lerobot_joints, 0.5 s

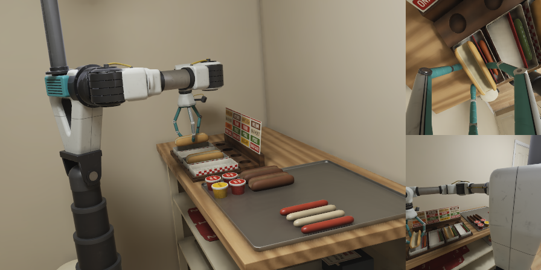R joints 89 11 -90 69 -93 88 57, 579 72 74, 2 1 -100, -100 -2 -2, 65, tips 0 -37 199, 37 21 200, -33 18 199. Torso joints 384. Base. Camera -625 -1296 504, 67 71 -23, 71 -70 -10
{"j1.pos": 88.6, "j2.pos": 11.5, "j3.pos": -89.6, "j4.pos": 69.4, "j5.pos": -93.4, "j6.pos": 88.1, "j7.pos": 56.8, "grip.pos": 37, "thumb_x.pos": 0.0, "thumb_y.pos": -37.4, "thumb_z.pos": 199.3, "index_x.pos": 36.7, "index_y.pos": 20.9, "index_z.pos": 199.7, "middle_x.pos": -32.9, "middle_y.pos": 18.5, "middle_z.pos": 199.5, "t1.pos": 383.7, "forward.pos": 0.0, "left.pos": 0.0, "turn_left.pos": 0.0}

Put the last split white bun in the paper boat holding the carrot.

{"j1.pos": 86.7, "j2.pos": 11.5, "j3.pos": -90.5, "j4.pos": 69.2, "j5.pos": -94.7, "j6.pos": 86.2, "j7.pos": 56.7, "grip.pos": 36, "thumb_x.pos": 0.0, "thumb_y.pos": -37.1, "thumb_z.pos": 198.8, "index_x.pos": 33.2, "index_y.pos": 18.7, "index_z.pos": 199.8, "middle_x.pos": -32.2, "middle_y.pos": 19.5, "middle_z.pos": 199.5, "t1.pos": 383.7, "forward.pos": 0.0, "left.pos": 0.0, "turn_left.pos": 0.0}
